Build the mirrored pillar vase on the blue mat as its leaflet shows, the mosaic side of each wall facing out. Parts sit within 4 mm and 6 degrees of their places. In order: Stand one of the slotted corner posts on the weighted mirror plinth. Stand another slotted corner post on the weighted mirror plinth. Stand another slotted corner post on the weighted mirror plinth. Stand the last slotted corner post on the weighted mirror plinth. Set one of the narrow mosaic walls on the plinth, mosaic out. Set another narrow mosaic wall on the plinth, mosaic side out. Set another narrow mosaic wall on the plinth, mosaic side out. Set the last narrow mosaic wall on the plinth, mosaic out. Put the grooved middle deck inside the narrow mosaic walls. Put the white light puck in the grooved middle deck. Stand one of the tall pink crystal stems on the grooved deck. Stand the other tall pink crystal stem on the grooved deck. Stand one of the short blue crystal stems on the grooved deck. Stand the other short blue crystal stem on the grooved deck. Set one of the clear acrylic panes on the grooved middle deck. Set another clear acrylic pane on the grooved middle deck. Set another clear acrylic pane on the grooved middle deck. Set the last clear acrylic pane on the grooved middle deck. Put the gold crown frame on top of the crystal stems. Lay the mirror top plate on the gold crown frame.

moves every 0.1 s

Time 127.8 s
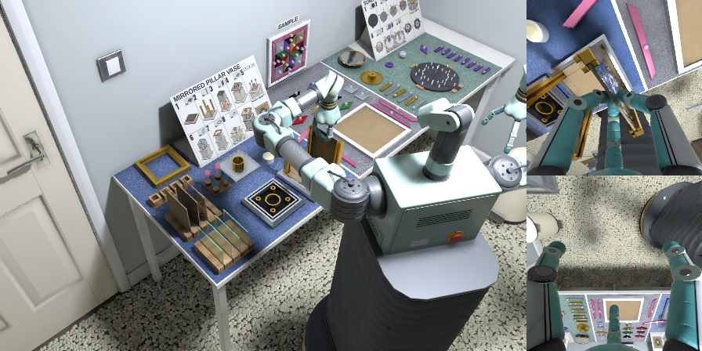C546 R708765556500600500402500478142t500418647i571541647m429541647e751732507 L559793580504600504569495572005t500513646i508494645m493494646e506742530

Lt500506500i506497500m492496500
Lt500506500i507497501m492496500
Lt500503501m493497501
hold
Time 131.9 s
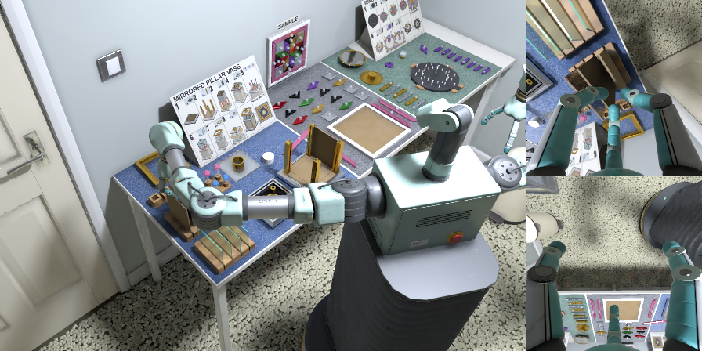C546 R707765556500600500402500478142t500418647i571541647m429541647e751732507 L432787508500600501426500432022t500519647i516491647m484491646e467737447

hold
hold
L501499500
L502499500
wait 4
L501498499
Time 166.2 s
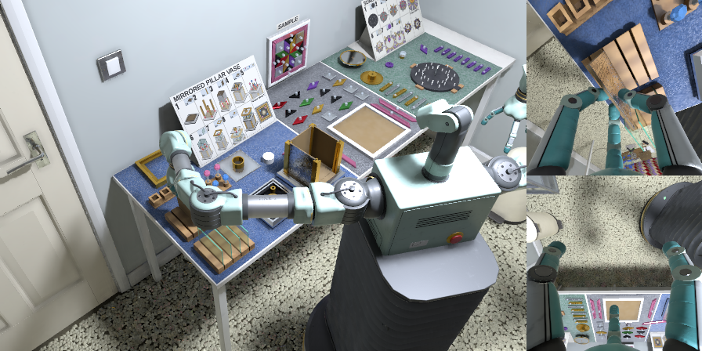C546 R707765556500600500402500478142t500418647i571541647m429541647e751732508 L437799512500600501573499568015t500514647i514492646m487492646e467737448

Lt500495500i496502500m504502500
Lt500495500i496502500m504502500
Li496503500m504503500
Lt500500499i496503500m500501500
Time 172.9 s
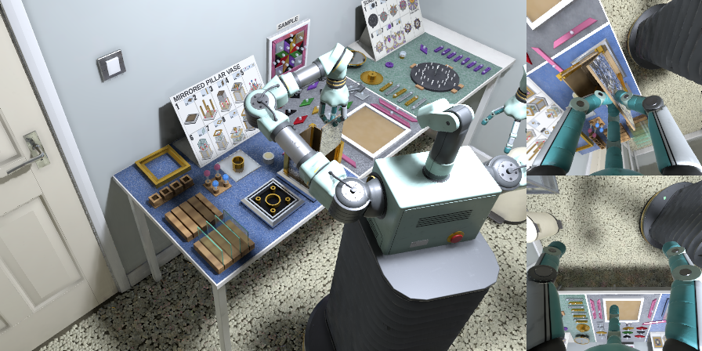C546 R708765556500600500402500478142t500418647i571541647m429541647e751732507 L560756558504600497571495430000t500510646i505495645m494495645e500715522

hold
hold
L500508499
L499519499
L499535499
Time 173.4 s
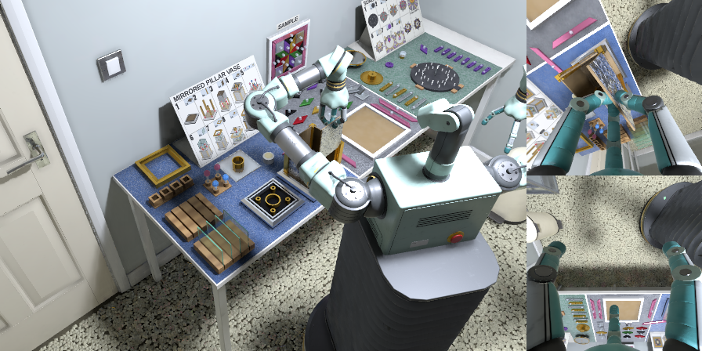C546 R708765556500600500402500478142t500418647i571541647m429541647e751732507 L560759558504600497571495430000t500510646i505495645m494495645e500717523

L499547499
L499556499
L499559499t500483490i484512488m515511489
L499556498e497542502
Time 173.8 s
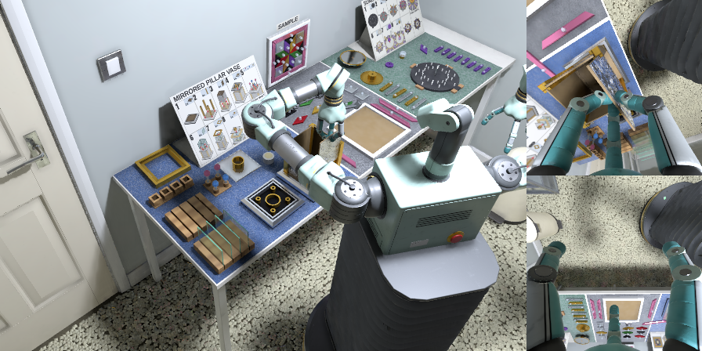C546 R708765556500600500402500478142t500418647i571541647m429541647e751732507 L560776558504600497571495430000t500510646i505495645m494495645e498727523

L499551498
L500540498
L500530499
L500522499
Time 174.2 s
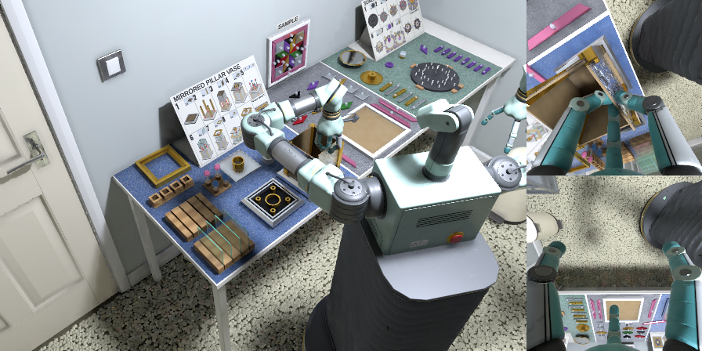C546 R708765556500600500402500479142t500418647i571541647m429541647e751733507 L560788558504600497571495430000t500510646i505495645m494495645e497737523

L499517499
L499512499
hold
hold
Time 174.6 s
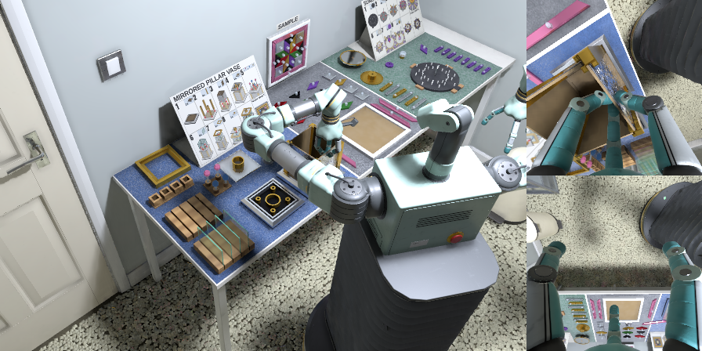C546 R708765556500600500402500479142t500418647i571541647m429541647e751732507 L560792558504600497571495430000t500510646i505495645m494495645e497740523

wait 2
Lt500491496i492506495m508506495
Lt500501500i499500500m501500500
Lt500502500i501499500m499499500
Lt500502500i502499500m498499500
Lt500503499i503498499m497498499
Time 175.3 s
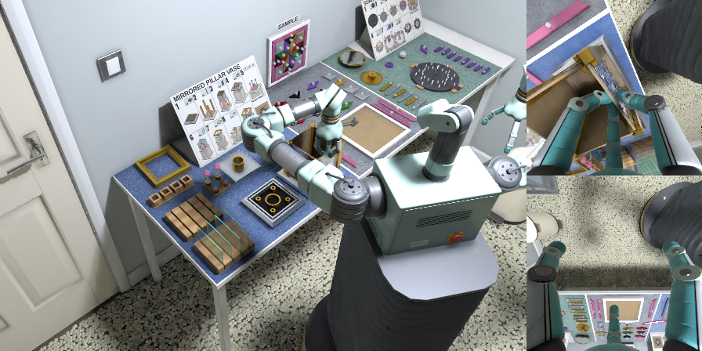C546 R708765556500600500402500478142t500418647i571541647m429541647e751732507 L560792558504600497571495430005t500513647i507494646m492494645e497740523

Lt500507500i509496500m493496500
Lt500516500i517492501m485492501
Lt500522500i522489501m478489502
Lt500520500i521489501m479489501
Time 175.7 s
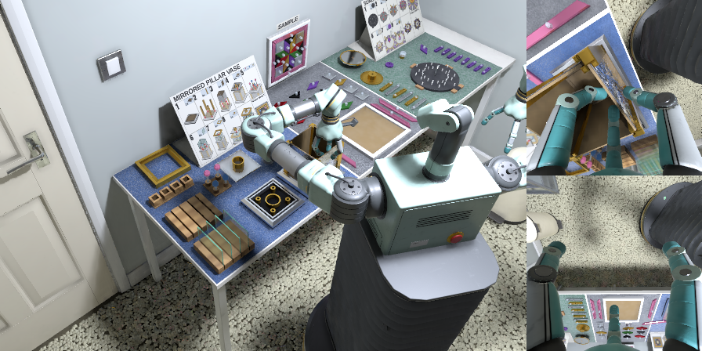C546 R708765556500600500402500478142t500418647i571541647m429541647e751732507 L560793558504600497571495430034t500527647i521488646m480487646e497740523

hold
Lm493496500
hold
hold
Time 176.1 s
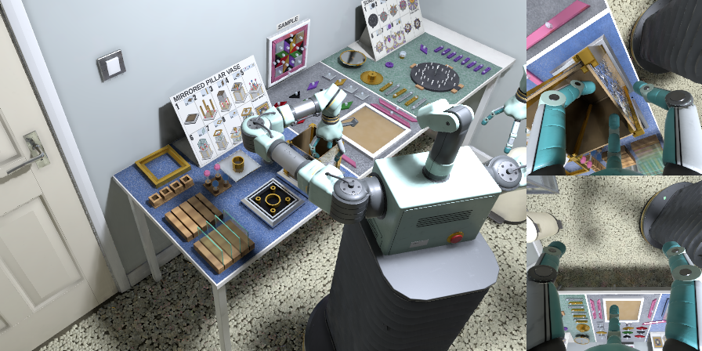C546 R708765556500600500402500478142t500418647i571541647m429541647e751732507 L560793558504600497571495430063t500540647i534480647m466480647e497740523

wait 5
L499492498
L499481498
L494470495501497500500
L484462491500490501500
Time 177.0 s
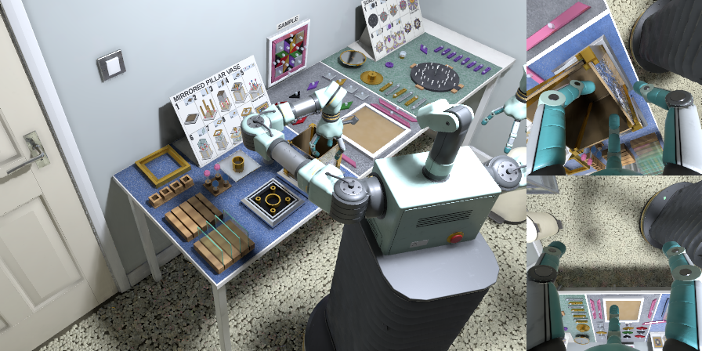C546 R708765556500600500402500478142t500418647i571541647m429541647e751732507 L559789558504600497572495430064t500540647i535480647m466480647e497738523

L468466483500479501500
L452476475500468501500
L440487469499460502500
L435495466499455502500e457507446
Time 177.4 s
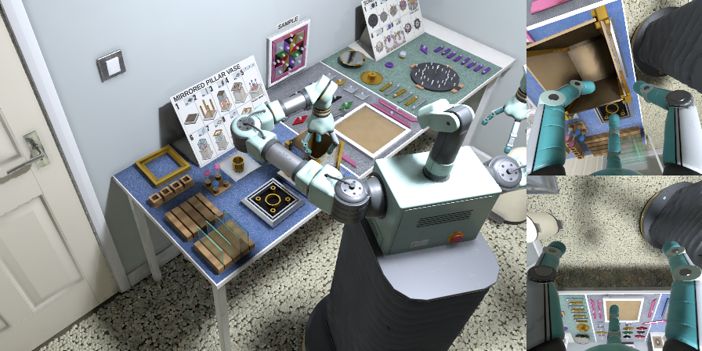C546 R708765556500600500402500479142t500418647i571541647m429541647e751732507 L548780552504600499587496452064t500540647i535480647m466480647e488733514

L437502467499455502500e462512446
L443510470499459502500
L451523474500461502500
L458537477500459502500
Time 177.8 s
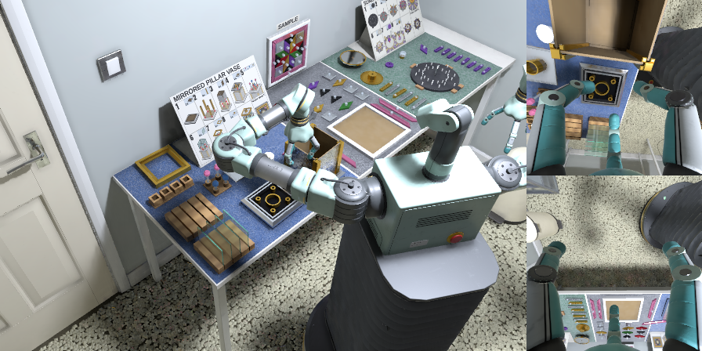C546 R708765556500600500402500478142t500418647i571541647m429541647e751732507 L530783543503600499600497495064t500540647i535480647m466480647e477737497

L462551480500456502500
L464559481500454502500
L466561482500454502500
L468559483500454502500
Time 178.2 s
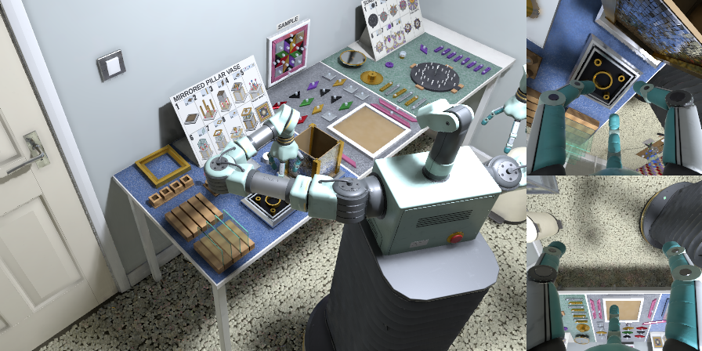C546 R708765556500600500402500478142t500418647i571541647m429541647e751732507 L519799538501600500592499540064t500540647i535480647m466480647e473747485

L473552485501461501500
L480544489501473501500
L488531492
L494519495
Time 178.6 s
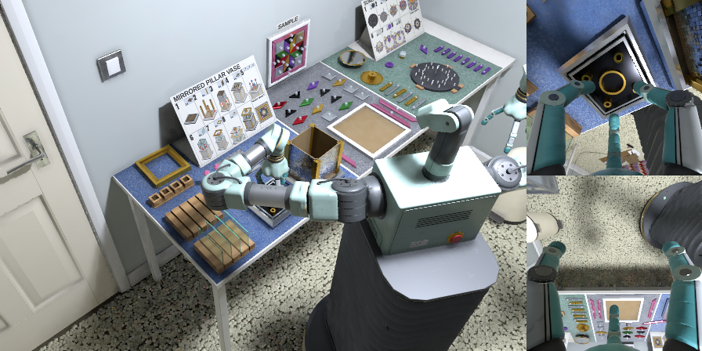C546 R707765556500600500402500478142t500418647i571541647m429541647e751732507 L512814534500600500573500568064t500540647i535480647m466480647e471754477

hold
hold
hold
hold
hold
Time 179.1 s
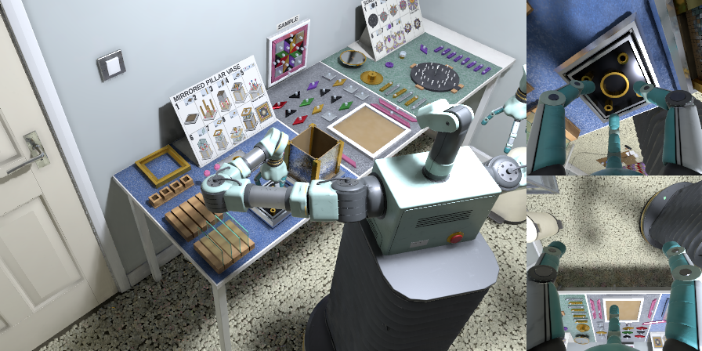C546 R708765556500600500402500478142t500418647i571541647m429541647e751732507 L511816534500600501572500569064t500540647i535480647m466480647e471754476

hold
hold
L500498500
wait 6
L502508499
L503517500
L503526500
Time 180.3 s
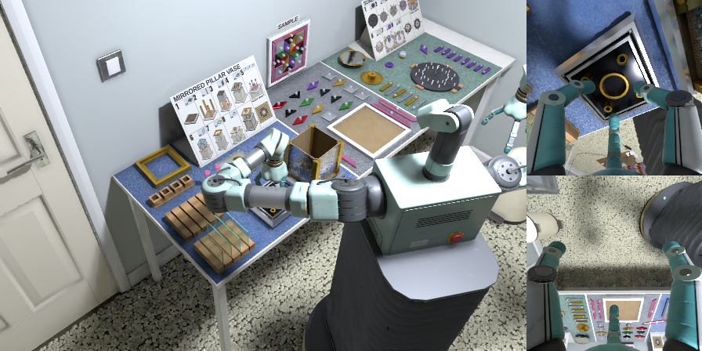C546 R708765556500600500402500478142t500418647i571541647m429541647e751732507 L512818534500600501572500569064t500540647i535480647m466480647e471755476

L502529500
L501528499
L500523499
L500515499
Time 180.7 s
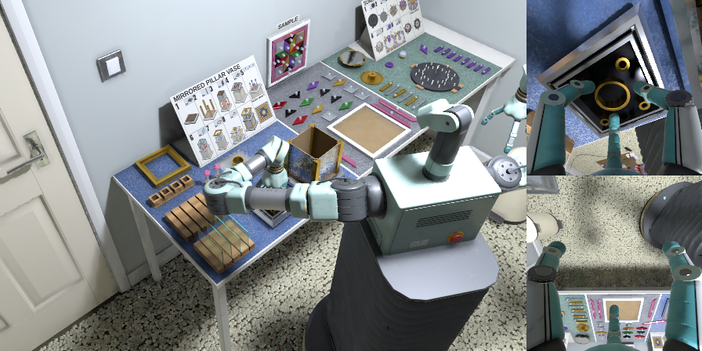C546 R707765556500600500402500478142t500418647i571541647m429541647e751732507 L512826534500600500572500569064t500540647i535480647m466480647e472759477

hold
hold
L500500499
hold
hold
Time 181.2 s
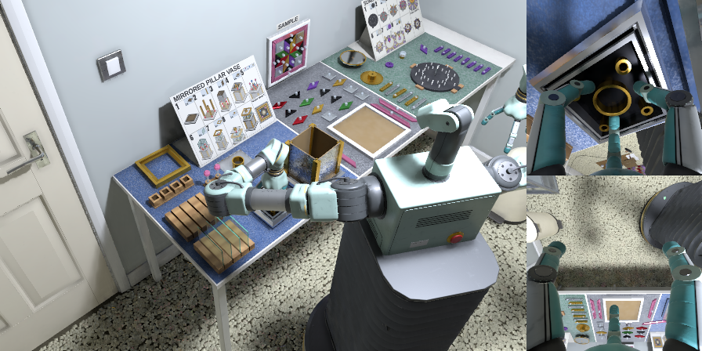C546 R708765556500600500402500478142t500418647i571541647m429541647e751732507 L512829534500600501572500569064t500540647i535480647m466480647e473760476

Lt500495500i495503500m504503500
hold
Lt500495500m504503500
Lt500495500i499500500m504502500
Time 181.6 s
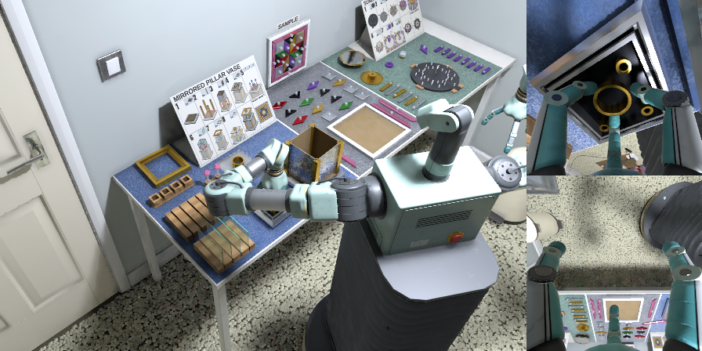C546 R707765556500600500402500478142t500418647i571541647m429541647e751732507 L512829534500600501572500569055t500534647i531482647m469483647e473760476

Lt500495500m501500500
L500499499t500495500
Lt500499500i498501500m502501500
Lt500491496i485508495m514508495
L500499499500499500500t500481492i473515488m526515488
Lt500474488i466520482m533519482
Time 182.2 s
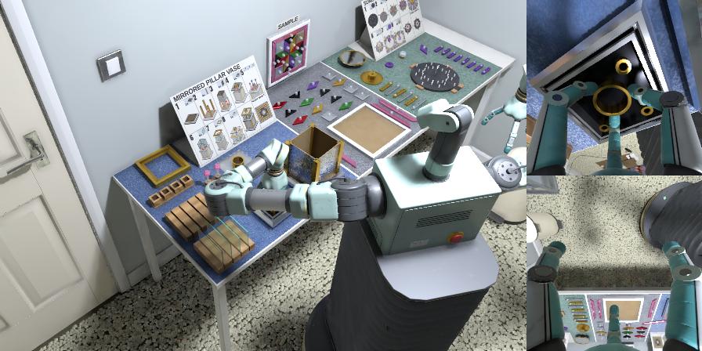C546 R708765556500600500402500478142t500418647i571541647m429541647e751732507 L512829534500600501572500569050t500530646i530483646m471484646e473760476

L500492499i467519483
L500481499i467518483
L500464499t500476490
L500448499m532516484
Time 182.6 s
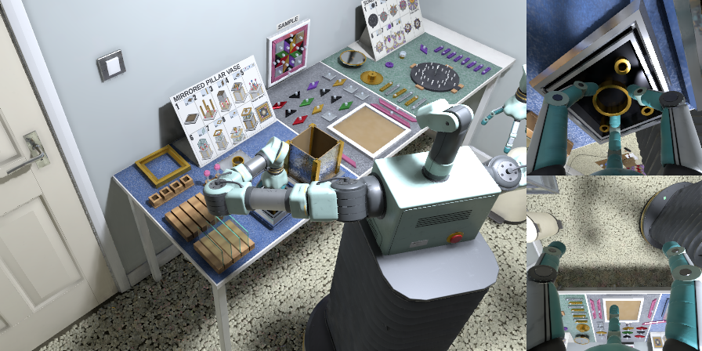C546 R707765556500600500402500478142t500418647i571541647m429541647e751732507 L512825534500600500571500570048t500529646i530483646m471485646e472759476

L501434500
L502426500
L502423500
L503422501
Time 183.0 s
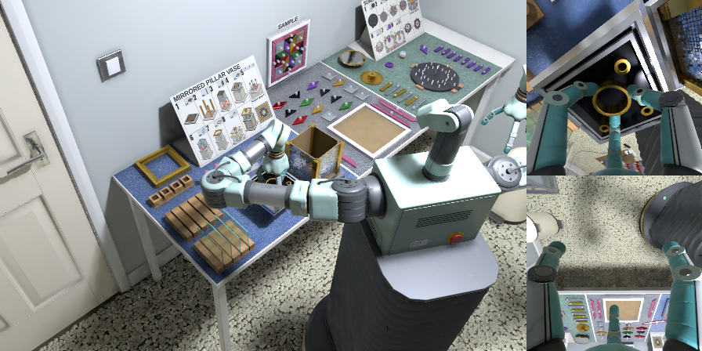C546 R707765556500600500402500478142t500418647i571541647m429541647e751732507 L512805535500600501571500570048t500529646i530483646m471484646e471750477

L504422502
L506422503500499500500
L514433511
L528452524
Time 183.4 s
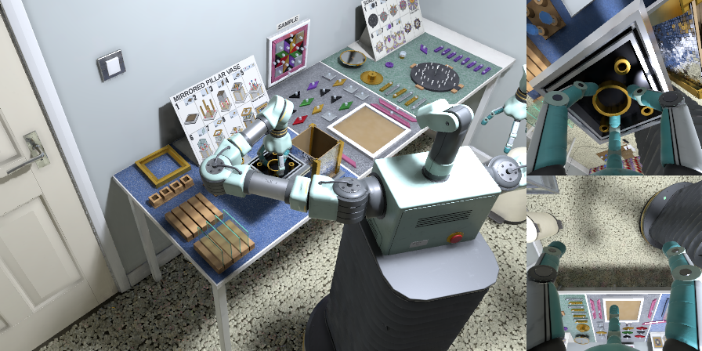C546 R707765556500600500402500479142t500418647i571541647m429541647e751732507 L514783536500600501571499570048t500529646i530483646m471484646e471740482

L542472537t500477490m533516483
L551486546
L554493550500499500500
L556495551500499500500
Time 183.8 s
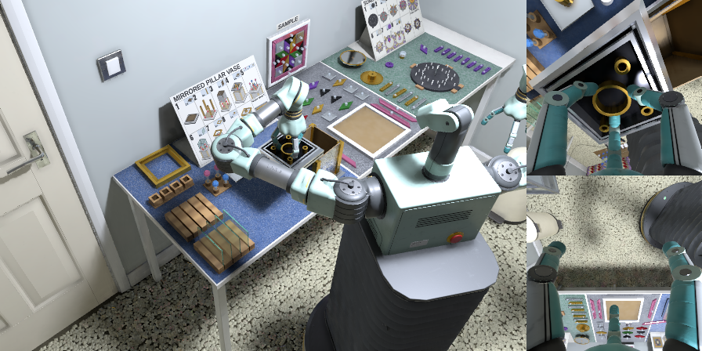C546 R707765556500600500402500478142t500418647i571541647m429541647e751732507 L527776548500600500571500571048t500529645i530483646m471484646e479736501

L555496550e546501564
L554497549e548501558
L547500542
L536505532
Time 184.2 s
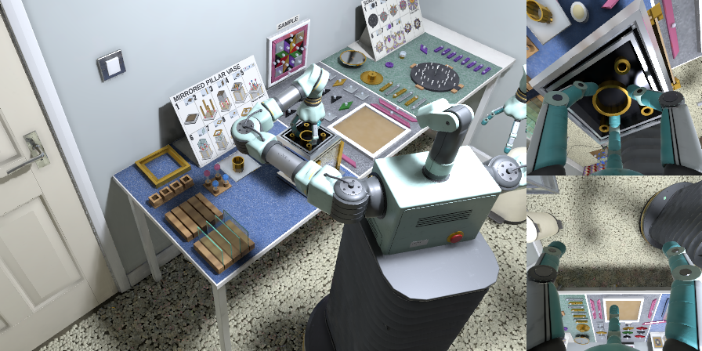C546 R708765556500600500402500479142t500418647i571541647m429541647e751732507 L543776564500600500570500571048t500529645i530483646m471484646e493736519

L523507520
L511505510
hold
Lm533515483
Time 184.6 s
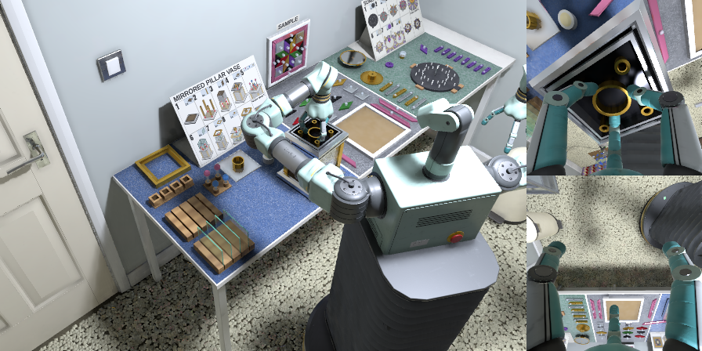C546 R708765556500600500402500479142t500418647i571541647m429541647e751732507 L549778569500600500570500571048t500529645i530483646m471484646e498737524

hold
hold
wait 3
L499498499500499500500
Li466517482m533515483
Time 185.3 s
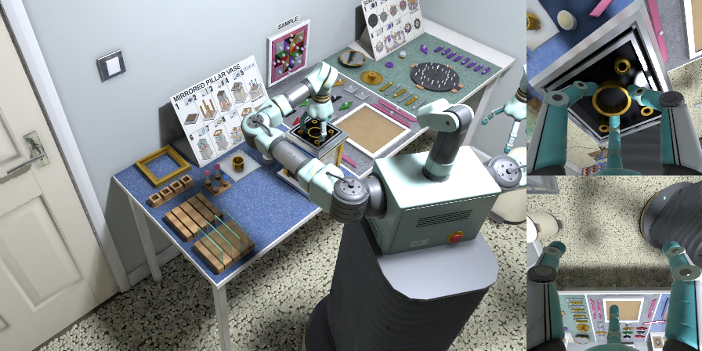C546 R708765556500600500402500479142t500418647i571541647m429541647e751732507 L549778569500600501570500571048t500529645i530483646m471484646e498737524

L500501499500500500500
L500505499
L500508499
L499508498
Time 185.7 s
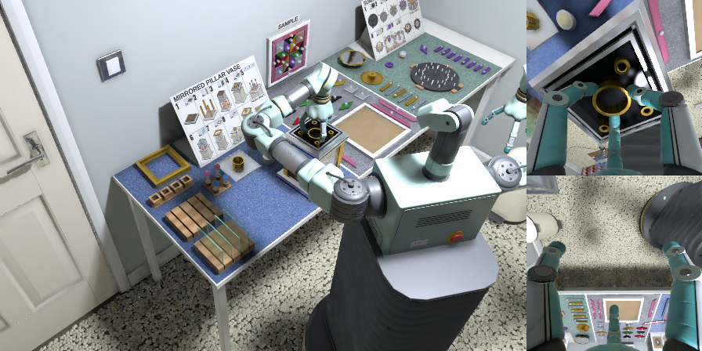C546 R708765556500600500402500478142t500418647i571541647m429541647e751732507 L549779570500600500570500571048t500529645i530482646m471484646e498738524

L499505498
hold
hold
hold
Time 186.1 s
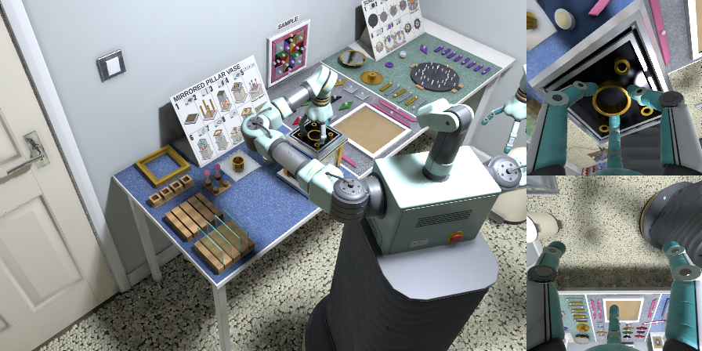C546 R708765556500600500402500478142t500418647i571541647m429541647e751732507 L549781569500600500570500571048t500529645i530482646m471484646e498740524

hold
hold
L499498499
Li466517483m534514483
hold
L499498498
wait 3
L499500499
